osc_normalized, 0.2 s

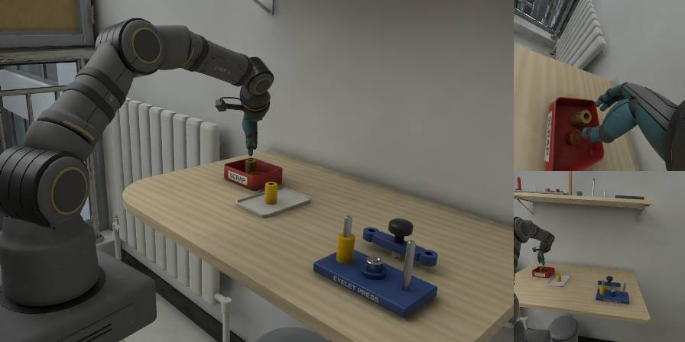R 636 106 934, 2 -2 -100, 77 64 0, 44, tips 13 11 104, 18 66 105, 3 68 105. Base. Camera -236 -632 1255, 73 60 -32, 64 -77 2

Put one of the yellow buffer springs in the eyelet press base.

[-0.140, -0.211, 0.007, 0.013, -0.001, 0.014, -0.18, 0.000, 0.000, 0.000, 0.000, 0.000, 0.000, 0.000, 0.000, 0.000, 0.000, 0.000, 0.000]
